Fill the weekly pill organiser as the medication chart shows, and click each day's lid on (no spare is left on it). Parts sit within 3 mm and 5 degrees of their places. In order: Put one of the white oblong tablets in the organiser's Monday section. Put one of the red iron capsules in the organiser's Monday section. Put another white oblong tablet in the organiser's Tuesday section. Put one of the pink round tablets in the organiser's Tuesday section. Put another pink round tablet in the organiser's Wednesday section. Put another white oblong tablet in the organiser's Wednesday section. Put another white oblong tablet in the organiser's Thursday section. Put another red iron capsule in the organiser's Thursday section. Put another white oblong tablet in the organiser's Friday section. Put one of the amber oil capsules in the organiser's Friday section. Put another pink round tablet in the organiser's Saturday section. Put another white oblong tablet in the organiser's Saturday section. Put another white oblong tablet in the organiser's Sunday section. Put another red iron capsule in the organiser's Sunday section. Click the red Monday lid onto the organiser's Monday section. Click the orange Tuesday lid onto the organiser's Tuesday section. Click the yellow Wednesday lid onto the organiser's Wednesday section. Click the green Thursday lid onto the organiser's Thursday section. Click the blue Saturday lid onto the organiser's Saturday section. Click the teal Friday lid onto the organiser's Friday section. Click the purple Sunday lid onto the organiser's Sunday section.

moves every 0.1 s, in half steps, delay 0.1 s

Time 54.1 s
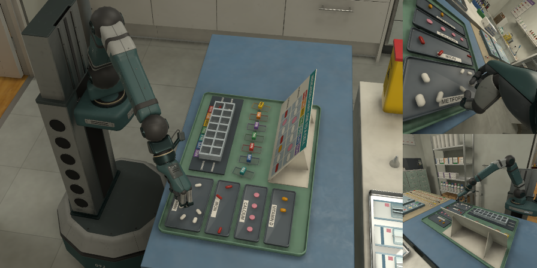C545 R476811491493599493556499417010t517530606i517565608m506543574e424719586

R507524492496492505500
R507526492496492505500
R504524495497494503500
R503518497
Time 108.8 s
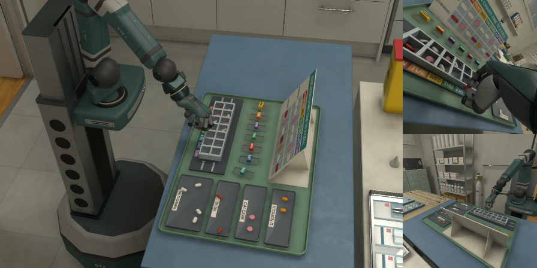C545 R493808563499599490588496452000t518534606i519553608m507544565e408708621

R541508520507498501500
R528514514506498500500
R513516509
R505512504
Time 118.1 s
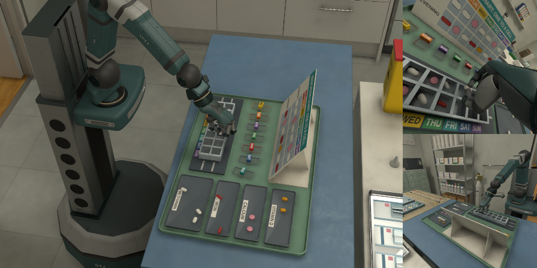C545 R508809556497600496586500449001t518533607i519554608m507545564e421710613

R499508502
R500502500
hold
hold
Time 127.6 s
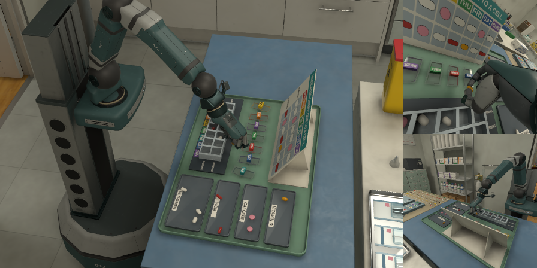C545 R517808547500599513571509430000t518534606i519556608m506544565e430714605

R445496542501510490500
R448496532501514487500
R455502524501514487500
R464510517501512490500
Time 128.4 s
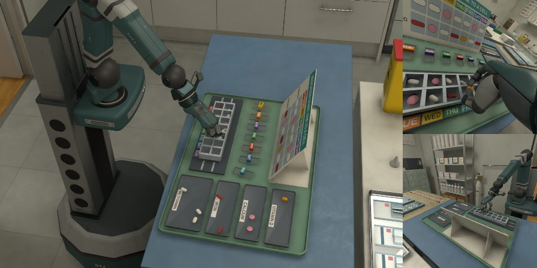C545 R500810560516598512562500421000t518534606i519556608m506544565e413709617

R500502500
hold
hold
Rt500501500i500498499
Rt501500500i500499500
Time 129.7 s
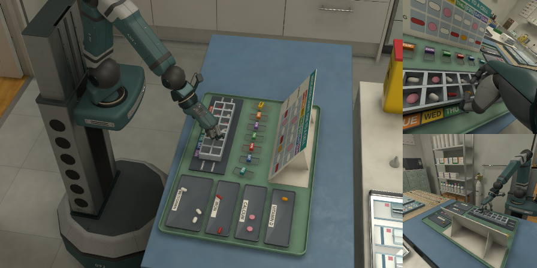C545 R500811560516598512562500421015t517526607i517567608m506543571e414709617

R501492496m500500502
R502478491500502500500
R507474477
R514482459499504502500
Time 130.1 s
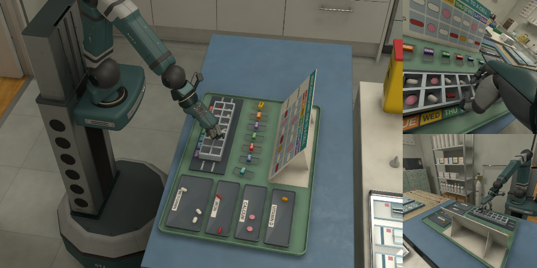C545 R500808558516598512561500421014t517527606i517567608m506543574e413709617

R520494440499506502500
R523502427499508502500
R525504416497508500500
R529506406496506502500
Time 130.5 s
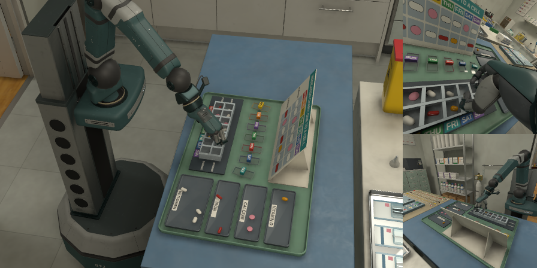C545 R504807547515598511558500419014t517527606i517567608m506543574e419710612

R530506402496506502500
R530506399496506502500
R528506397497506500500
R530506399497506500500
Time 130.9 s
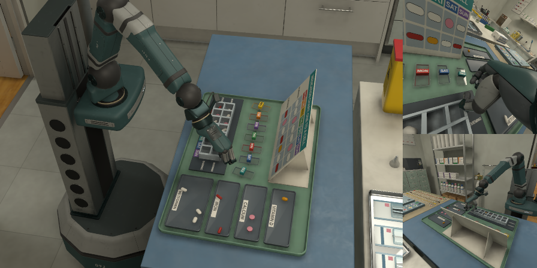C545 R510808527514599509554499416014t517527606i517567608m506543574e429715600

R528508400497504503500
R529506403496504502500
R528506407
R525504416497502500500
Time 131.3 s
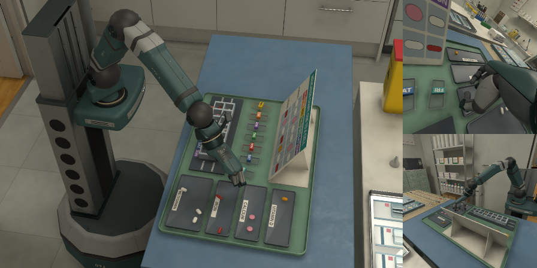C545 R517810506513599507552499414014t517527606i517567608m506543574e438724586

R522504423499502502500
R519504432497502500500
R517504441
R515504449497500500500
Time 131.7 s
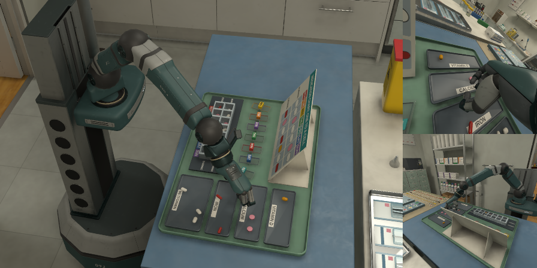C545 R523811489511599505550499413014t517527606i517567608m506543574e446736574

R514502456
R512502465
R507502477500500500500
R502500489
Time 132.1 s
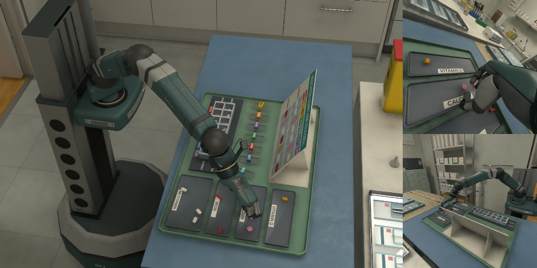C545 R525811480511599504550499413014t517527606i517567608m506543574e449743569

hold
R500500500498500499500
R500500500
hold
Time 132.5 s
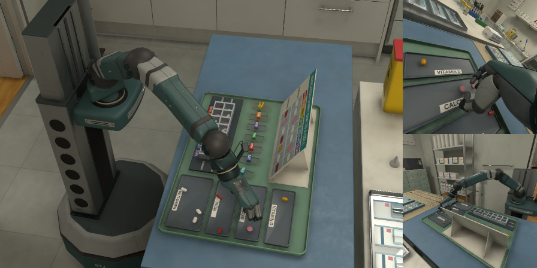C545 R526811479511599504550498413014t517527606i517567608m506543574e449744568

hold
hold
R504508498500496503500
R508514499498492506500
R511522499496490505500
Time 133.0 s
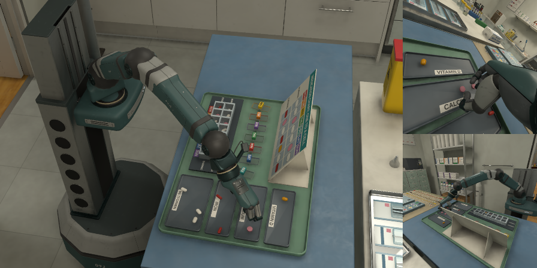C545 R526812479510599504551498414014t517527606i517567608m506543574e449744568

R510524498496492505500
R507524498497494503500
R504520498
R502510501
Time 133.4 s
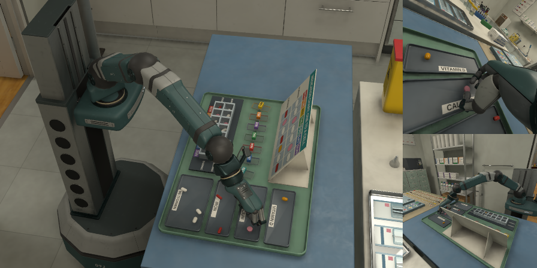C545 R528817478506600502556498417014t517527606i517567608m506543574e451748567

hold
hold
Rt500505500i500495500
hold
hold
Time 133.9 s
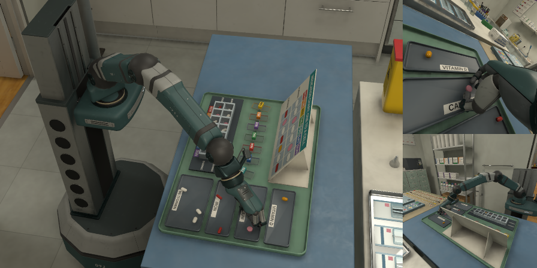C545 R528818479507600502556498417013t517527606i517567608m506543574e451748567

Ri501495500
Ri500495500
Rt500501500i500495500
Rt500503500i500497500
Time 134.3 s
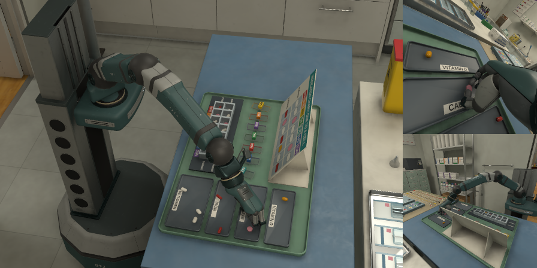C545 R528818479507600502556498417005t517532606i518560608m506543574e451748567

Rt500500499i500499499
Rt501502499i501497498m500500497
hold
Rt501503499i501496498m500500497
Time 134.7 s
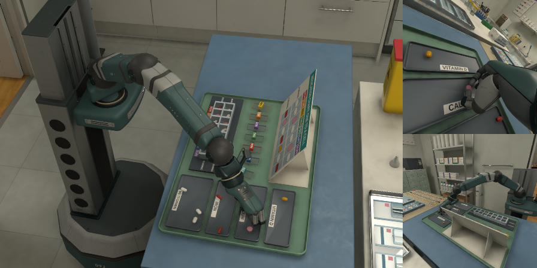C545 R528818479507600502556498417004t518532606i518559608m507543573e451748567

R500494500m500500497
R500488500m500500497
R500482500m500500497
R500478500i500497499m500500497
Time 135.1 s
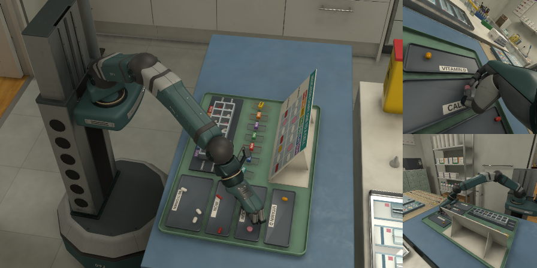C545 R528816479507600502556498417003t518533606i519559608m507543569e451747567

R500474500t499501499
R500470500
R500480500
Rm500500501
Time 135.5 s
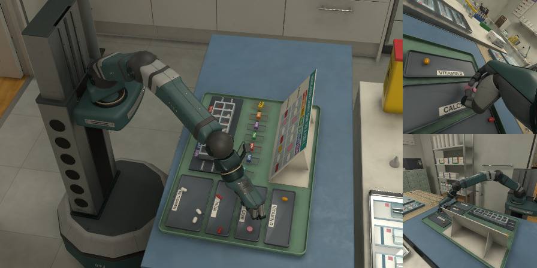C545 R528811479507600502556498417003t518533606i518559608m507543567e450746568

hold
hold
R497498519500496503500
R493498539500494503500
R487498558502494504500
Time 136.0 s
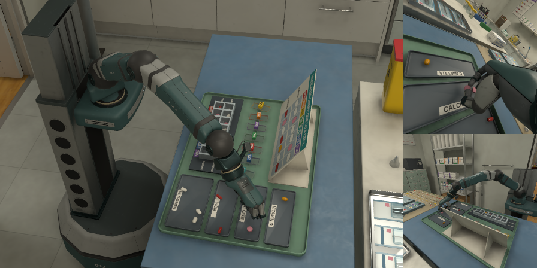C545 R527811480506600502557498418003t518533606i518559608m507543568e450745568

R483500568502492504500
R483500581502490504500
R481498592502488507500
R479498601502486507500
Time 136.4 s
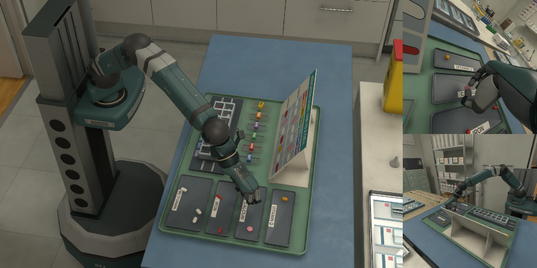C545 R524811494503600503561500421003t518533606i518559608m507543568e446734577

R478498605502486507500
R478498608503484508500
R478498608503484508500
R479498601503486505500t500502499m500501499
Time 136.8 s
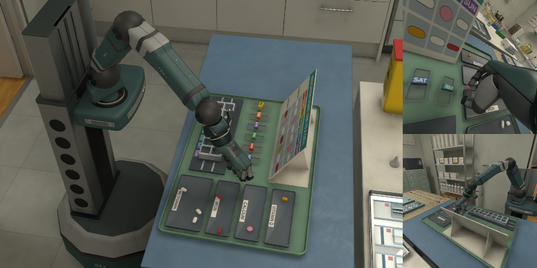C545 R518810518497600504571505429003t518533606i518559608m507543568e438720592

R478496595502486504500t500503498i501495498m500501498
R479496585502488504500
R477494575502492501500m500500498
R475492563500498497500
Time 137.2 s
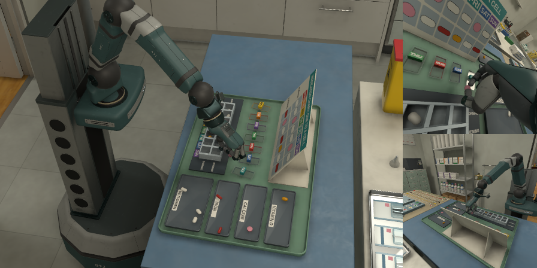C545 R514810535495600504576506436004t518533606i518559608m507544566e432716600

R469492550501502493500t500502499i501496498
R469496536499506492500m500500501
R470504522501510490500m500500502
R481512510501508493500
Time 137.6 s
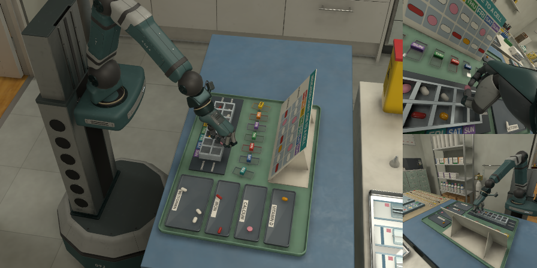C545 R507809547501600503575502434003t518533607i519558608m507544565e422711609

R492516503m500500502
hold
R500504500500500500500
hold
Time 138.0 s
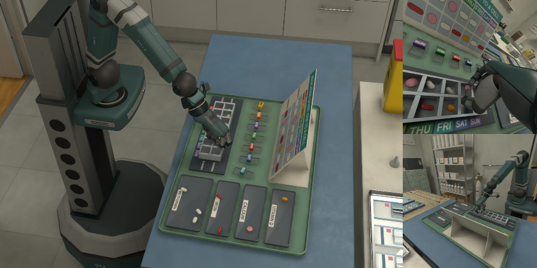C545 R505811548503600503574500432003t518533607i519558608m507544568e422711609

hold
R500500500t500501499i500498499
Ri500499500
Rt500499500i500501500
Rt500496501i500503500
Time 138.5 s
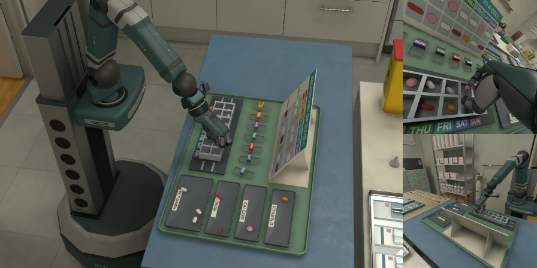C545 R505811548503600503574500432003t518533607i518559608m507544568e422711609

Rt500494502i500506500
Rt500493501i499509500m500500503
Ri499507499m500499505
Rt500498498m500499505
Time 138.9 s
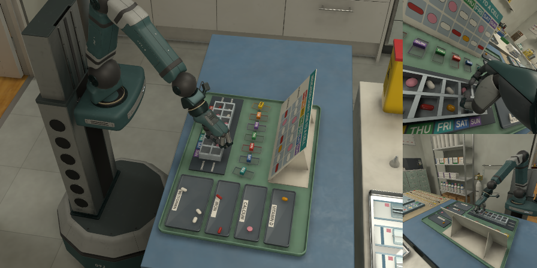C545 R505811548503600503574500432012t518528608i518564609m507544568e422711609

Rm500500504
hold
hold
hold
R498496499
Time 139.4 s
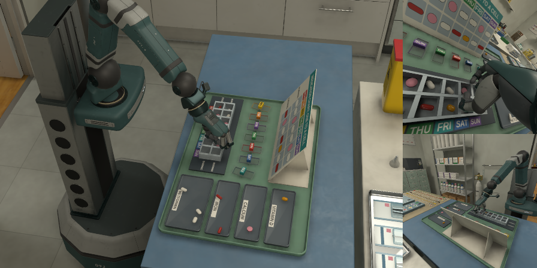C545 R505811548503600503574500432015t518526606i518568608m507544574e422711609

R498486493500502500500
R496476486500504500500
R491478468500506500500
R485486450498510499500
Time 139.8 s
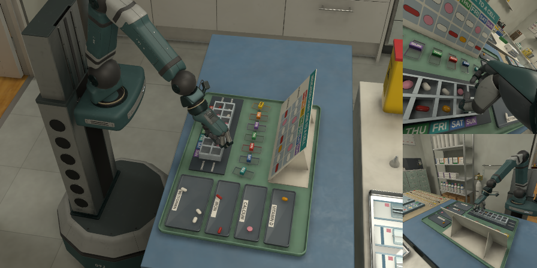C545 R504808546503600503572500431015t518526606i518568608m507544574e421711610

R480498432500514500500
R475504420500518500500
R472506410498520499500
R471506403498520499500
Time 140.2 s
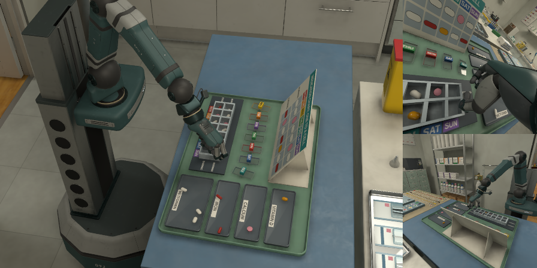C545 R500807531504600503564500423015t518526606i518568608m507544574e423712606

R469506399498518499500
R467508397498518499500
R465508400498518499500
R466508405498516499500
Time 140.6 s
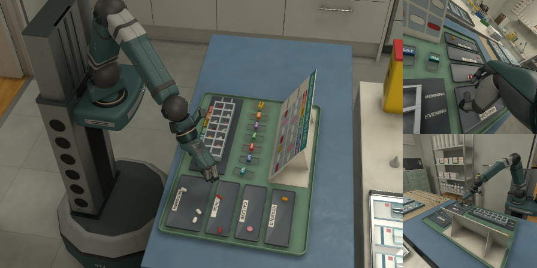C545 R494809510505600502553499415015t518526606i518568608m507544574e426715596

R471506411498514499500
R473506418500512500500
R475504428498510499500
R477504435498508499500
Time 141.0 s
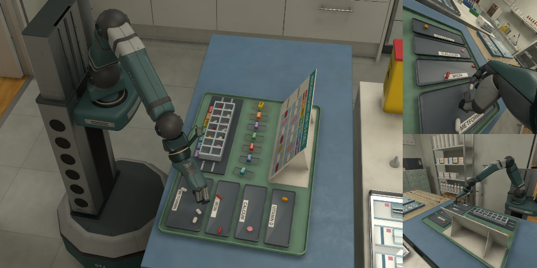C545 R488810490506600502544499410015t518526606i518568608m507544574e429722583

R480504443498508499500
R484504452498506499500
R486502461498506499500
R489502470
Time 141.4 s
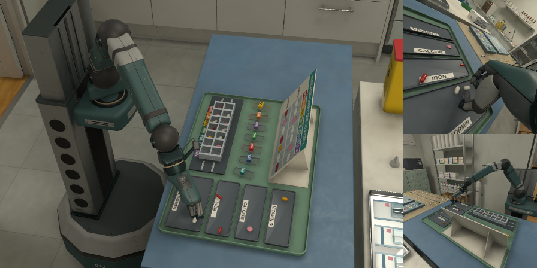C545 R485811480506600501539498408015t518526606i518568608m507544574e430725577

hold
R497500495500500500500
hold
R498500499
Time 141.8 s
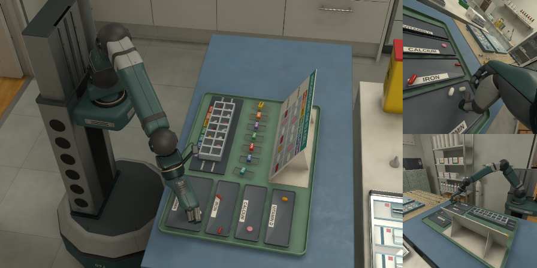C545 R484811478506600501538498408015t518526606i518568608m507544574e430726576

hold
hold
hold
R504506501499496502500
R507514501498492506500
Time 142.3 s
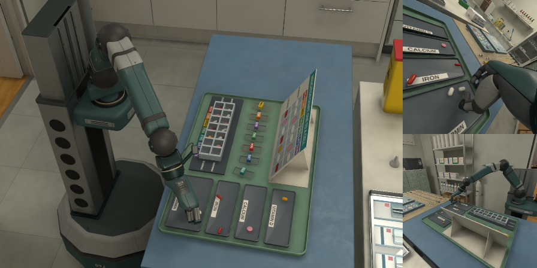C545 R484811478506600501538498408015t518526606i518568608m507544574e430726576

R509522502498490506500
R509524502498490506500
R506524502
R503520500499496502500
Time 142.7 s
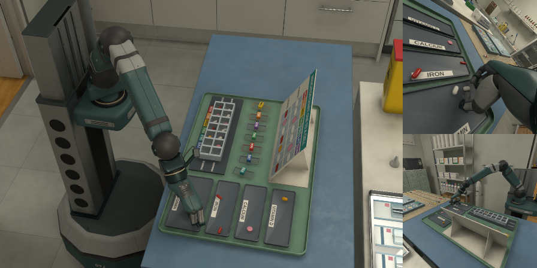C545 R486816478502600499545498411015t518526606i518568608m507544574e431728574

R503512500
hold
hold
R500500500t500505501i500496501
hold
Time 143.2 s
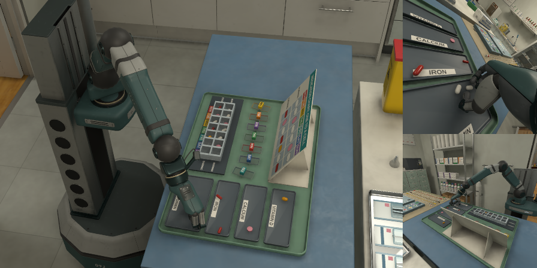C545 R486818478502600499545498411015t518526606i517568607m507544574e432729574

Ri500495500
Rt500502500i501495500
Ri501495500
Rt500502500i501495500
